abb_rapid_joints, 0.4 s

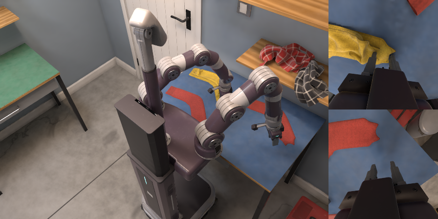R joints 26 33 6 125 -36 5 48, 382 -358 842, 16 -13 -98, -62 -78 0, 40. L joints -22 45 26 79 -8 30 -12, 478 32 775, 4 6 -100, -65 -75 -7, 38. Torso joints 657. Base. Camera -498 -601 2066, 41 51 -76, 71 -70 -9
T_ROB_R: MoveAbsJ [25.9,33.0,6.5,125.4,-36.1,4.5,48.4], vmax, fine, tool0;
T_ROB_R: g_MoveTo 40.5;
T_ROB_L: MoveAbsJ [-22.5,45.0,25.6,78.6,-8.0,30.0,-11.6], vmax, fine, tool0;
T_ROB_L: g_MoveTo 37.9;
Set_torso [656.8];
Set_base [0.0,0.0,0.0];

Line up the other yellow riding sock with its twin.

T_ROB_R: MoveAbsJ [25.8,33.0,6.4,125.3,-36.0,4.7,48.4], vmax, fine, tool0;
T_ROB_L: MoveAbsJ [-21.5,45.6,25.6,78.1,-8.7,29.6,-11.9], vmax, fine, tool0;
T_ROB_L: g_MoveTo 18.2;
Set_base [0.0,0.1,0.0];
